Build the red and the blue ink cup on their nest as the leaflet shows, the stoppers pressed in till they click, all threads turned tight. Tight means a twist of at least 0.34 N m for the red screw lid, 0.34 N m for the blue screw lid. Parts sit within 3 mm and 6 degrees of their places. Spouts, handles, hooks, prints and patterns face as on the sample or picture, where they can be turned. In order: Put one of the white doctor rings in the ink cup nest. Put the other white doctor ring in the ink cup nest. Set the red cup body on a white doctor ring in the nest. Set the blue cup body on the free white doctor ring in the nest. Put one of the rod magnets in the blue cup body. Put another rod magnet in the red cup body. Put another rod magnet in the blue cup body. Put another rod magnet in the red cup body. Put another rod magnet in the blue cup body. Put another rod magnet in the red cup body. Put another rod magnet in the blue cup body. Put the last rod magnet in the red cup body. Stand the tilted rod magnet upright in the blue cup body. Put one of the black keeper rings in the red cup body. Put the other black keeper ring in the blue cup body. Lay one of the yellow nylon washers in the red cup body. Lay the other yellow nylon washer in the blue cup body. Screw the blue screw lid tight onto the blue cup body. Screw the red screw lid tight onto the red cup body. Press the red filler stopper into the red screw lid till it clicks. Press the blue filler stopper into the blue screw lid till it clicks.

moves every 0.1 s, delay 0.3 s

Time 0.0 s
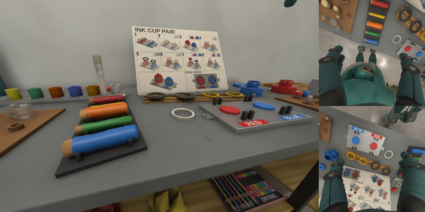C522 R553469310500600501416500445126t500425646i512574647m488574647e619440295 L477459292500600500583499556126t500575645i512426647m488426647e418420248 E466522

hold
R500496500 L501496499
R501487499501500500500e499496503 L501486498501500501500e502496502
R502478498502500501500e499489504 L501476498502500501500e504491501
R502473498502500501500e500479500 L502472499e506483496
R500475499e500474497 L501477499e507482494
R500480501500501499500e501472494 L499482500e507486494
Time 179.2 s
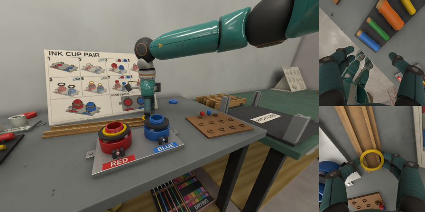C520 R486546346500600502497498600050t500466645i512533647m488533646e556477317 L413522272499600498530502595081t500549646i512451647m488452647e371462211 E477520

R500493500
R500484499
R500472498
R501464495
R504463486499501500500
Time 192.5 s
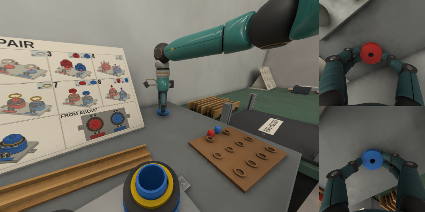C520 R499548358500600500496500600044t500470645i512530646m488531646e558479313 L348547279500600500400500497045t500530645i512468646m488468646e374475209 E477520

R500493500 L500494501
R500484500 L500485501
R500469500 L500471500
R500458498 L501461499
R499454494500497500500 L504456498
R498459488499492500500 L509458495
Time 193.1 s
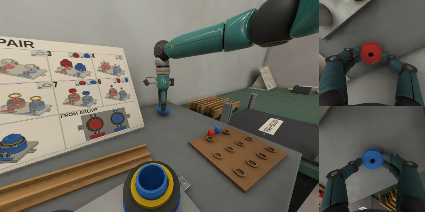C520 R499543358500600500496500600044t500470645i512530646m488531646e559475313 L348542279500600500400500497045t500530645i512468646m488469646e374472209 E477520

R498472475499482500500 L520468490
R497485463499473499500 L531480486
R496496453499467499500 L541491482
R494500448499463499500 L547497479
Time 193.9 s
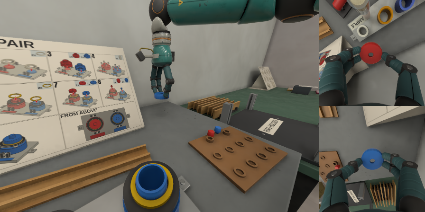C520 R497522334500600500440500580044t500470645i512530646m488531646e570466312 L369520270499600501400499497045t500530645i512468646m488469646e371460193 E477520

R499500491499493500500 L552500495500498499500
R499500497499498500500 L551500500500496500500
L547501503500496500500
L540502504500497499500
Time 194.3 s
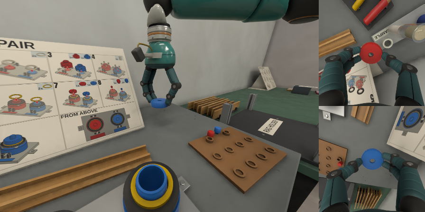C520 R496523321500600500417500555044t500470645i512530646m488531646e571467312 L392521263500600500400500496045t500530645i512468646m488469646e371459192 E477520

L527503503500497499500
L515503502
L507502501
hold
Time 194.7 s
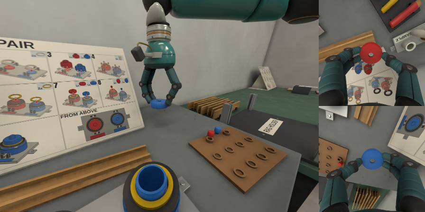C520 R496523320500600500416500555044t500470645i512530646m488531646e571467312 L411521264500600500400500491045t500530645i512468646m488469646e372461201 E477520

hold
hold
B495499504
B484496517
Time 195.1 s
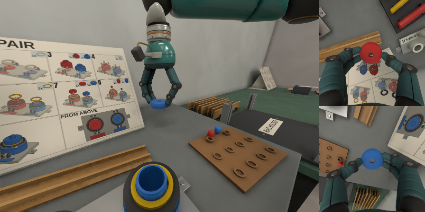C520 R496523320500600500416500555044t500470645i512530646m488531646e571467312 L414522265500600500401500490045t500530645i512468646m488469646e372461202 E477520

B469492533
B457488546
B451487551
B453487549
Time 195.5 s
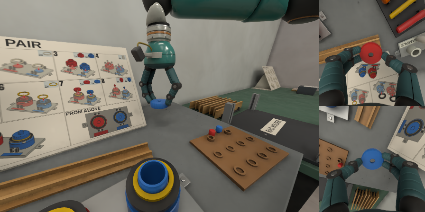C520 R499524318501600499416501554044t500470645i512530646m488531646e575468310 L418523261500600500401500488045t500530645i512468646m488469646e378462197 E477520

B462490540
B477494525
R499502503500500500500
L498501504499500500500
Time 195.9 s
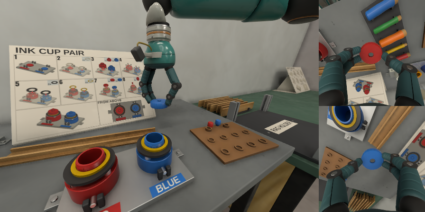C520 R497522322500600500415500553044t500470645i512530646m488531646e571466316 L416521264500600501401500487045t500530645i512468646m488469646e376461201 E477520

hold
L500500500
hold
hold
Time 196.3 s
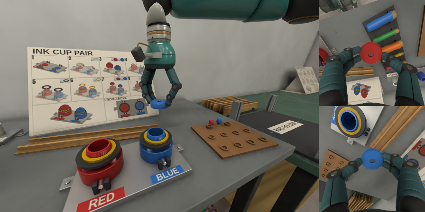C521 R497524328500600500417500556044t500470645i512530646m488531646e572468318 L415523273500600500400500490045t500530645i512468646m488469646e373462210 E477520

hold
hold
Rt500532488i500472490
hold
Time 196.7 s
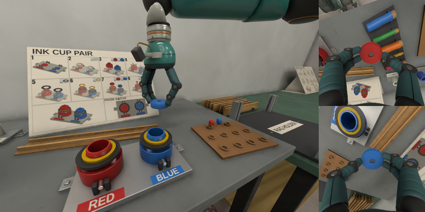C521 R497524327500600500417500556044t500470645i512530646m488531646e572468318 L415523272500600500400500490045t500530645i512468646m488469646e373462210 E477520

R500500497500498500500
R500500492500494500500
R499500483500488500500
R499500469500479500500
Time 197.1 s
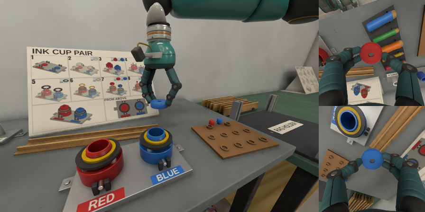C521 R498524327500600500416500555044t500470645i512530646m488531646e572468318 L415523272500600500400500490045t500530645i512468646m488469646e373462210 E477520

R499500460499473500500
R498499457499471499500
R498499462500474499500
R499499473500481500500
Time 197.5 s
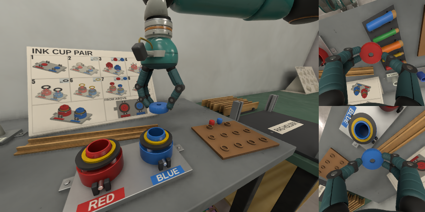C521 R497524317500600500406500534044t500470645i512530646m488531646e573468318 L415523272500600500400500490045t500530645i512468646m488469646e373462210 E477520

R500500484499489500500
R500500493499495500500
hold
hold
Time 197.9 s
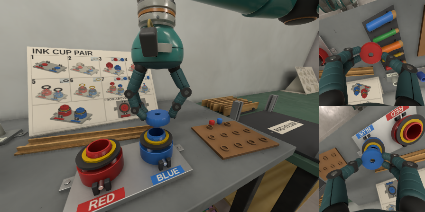C521 R497523302500600500400500499044t500470645i512530646m488531646e571468318 L415523272500600500400500490045t500530645i512468646m488469646e373462210 E477520

R499505501 Lt500469488m500528491
R498510501
R498514501
R498514501
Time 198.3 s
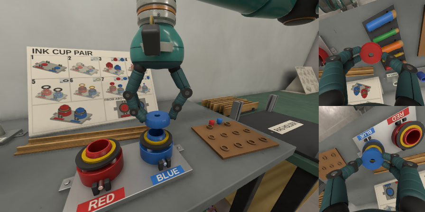C521 R497524302500600500400500498044t500470645i512530646m488531646e571469318 L415523272500600500400500490045t500530645i512468646m488469646e373462210 E477520

R499511501
R500507500
hold
R500501500
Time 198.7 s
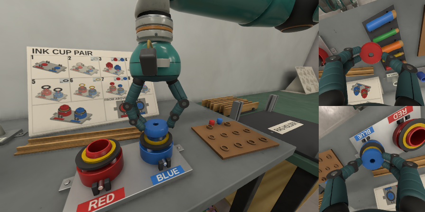C521 R496530302500600500400500498044t500470645i512530646m488531646e570472319 L415523272500600500400500490045t500530645i512468646m488469646e373462210 E477520

hold
hold
R500502500501525500500
R499504500501549500500
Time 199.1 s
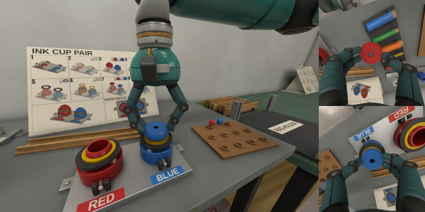C521 R496531302499600500400499498044t500469645i512530646m488531646e570473318 L415523272500600500400500490045t500530645i512468646m488469646e373462210 E477520

R500504500500558500500e498500500
R500503500500559500500
R500503499500560500500
R500503499501560500500
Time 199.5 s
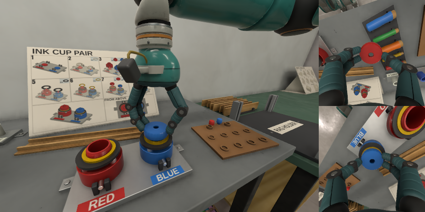C521 R496531302499600500415499553044t500469645i512530646m488531646e570473319 L415523272500600500400500490045t500530645i512468646m488469646e373462210 E477520

R500503498501559500500
R500503498501559501500
R500503498500559501500
R500503498500559501500
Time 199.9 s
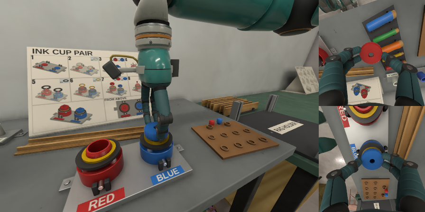C521 R496531302500600501488499599044t500469645i512530646m488531646e569473319 L415523272500600500400500490045t500530645i512468646m488469646e373462210 E477520

R499503498501559500500
R499503498501560500500
R499503498501559501500e499501500
R499504498500559501500
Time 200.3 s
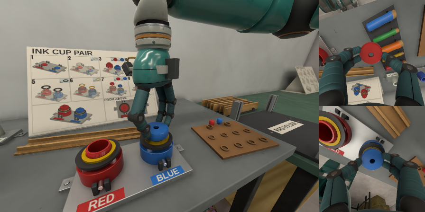C521 R495531302500600501569499572044t500469645i512530646m488531646e569475318 L415523272500600500400500490045t500530645i512468646m488469646e373462210 E477520

R499504498500560501500
R499503498501560501500
R498503498501559501500
R498504499500559501500
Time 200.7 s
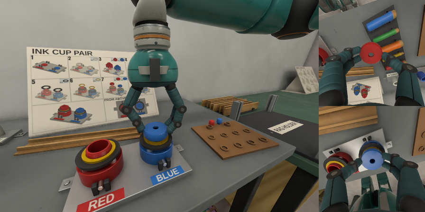C520 R498529299500600500600500492044t500469645i512530646m488531646e571473316 L418521268500600500401500489045t500530645i512468646m488469646e376460206 E477520

R498504499500559501500
R498503499501559501500
R498503499501560501500e499501500
R498504500501560501500
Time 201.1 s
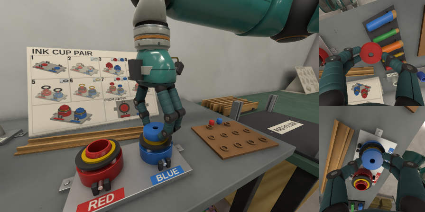C520 R498529300500600500557500418044t500469645i512530646m488531646e571474316 L418521268500600500401500489045t500530645i512468646m488469646e376460206 E477520

R499503500501559501500
R499503500501559501500
R499504500501560501500
R499503500501555501500
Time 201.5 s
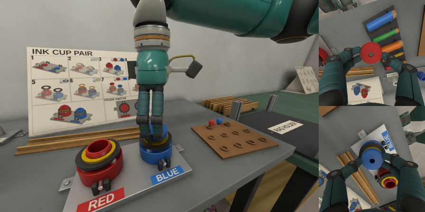C520 R498529300500600500472500404044t500469645i512530646m488530646e571475316 L418521268500600500401500489045t500530645i512468646m488469646e376460206 E477520

R499503500501534500500
R499503500500513500500
hold
Ri500474491m500474492
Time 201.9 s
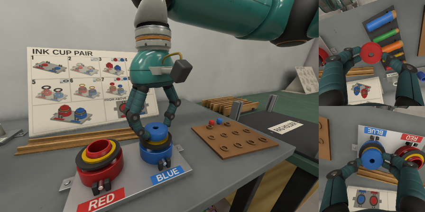C521 R496531303500600500414500448044t500469645i512529646m488530646e569479318 L415523272500600500400500490045t500530645i512468646m488469646e373462210 E477520

Rt500526491i500480494m500480495
R499501500500499500500t500509498i500493499m500493499
R500500500500498500500t500499500i500501500m500501500
R500500500500498500500t500498500i500502500m500502500
R500500500500495500500t500498500i500503500m500503500
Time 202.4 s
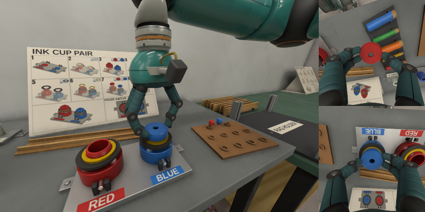C521 R496531303500600500413500450045t500468645i512529646m488530646e569479318 L415523272500600500400500490045t500530645i512468646m488469646e373462210 E477520

R499499500500476499500t500498500i500503500m500503500
R498499500500455499500
R498500500499444499500t500499500
R499501500499442499500e499495501
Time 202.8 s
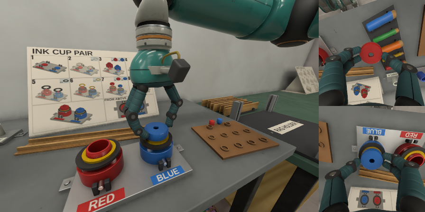C521 R496531303500600500423500436051t500465645i512533646m488533646e569478318 L415523272500600500400500490045t500530645i512468646m488469646e373462210 E477520

R499500499499441499500
R499500499499441499500
R499500499499441499500
R500500499499441500500i500501501
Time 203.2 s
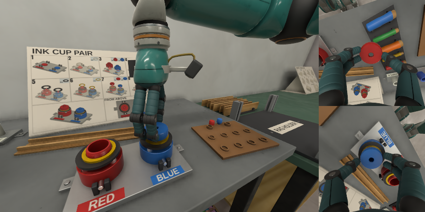C521 R495531302500600500498500400053t500464645i512534646m488534646e568477319 L415523272500600500400500490045t500530645i512468646m488469646e373462210 E477520

R500500499499441500500
R501500499499441499500
R501500499499441499500
R500500499499441499500m500501501e501495500
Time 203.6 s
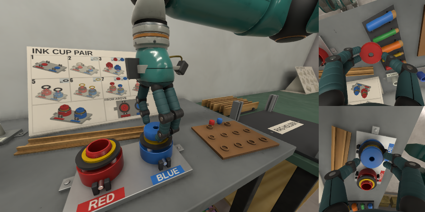C521 R495531302500600500576500436054t500464645i512535646m488534646e568476319 L415523272500600500400500490045t500530645i512468646m488469646e373462210 E477520

R501501500499440500500 Lt500469489i500529490
R501500500499441500500
R501501499499441499500
R501500500500441499500
